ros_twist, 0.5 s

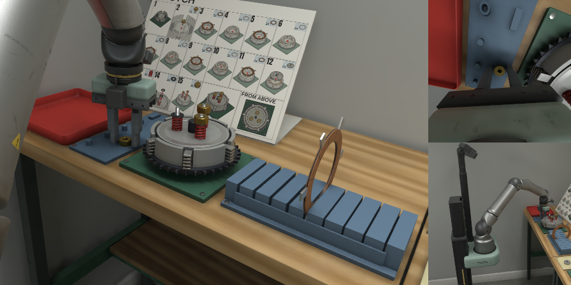R 563 317 14, 0 0 -100, 35 -94 0, 34. Camera 23 -224 372, 77 48 -43, 55 -83 7

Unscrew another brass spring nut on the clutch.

twist: {linear: {x: 0.000, y: -0.001, z: 0.064}, angular: {x: 0.00, y: -0.01, z: -0.74}}
gripper: {position: 0.032}
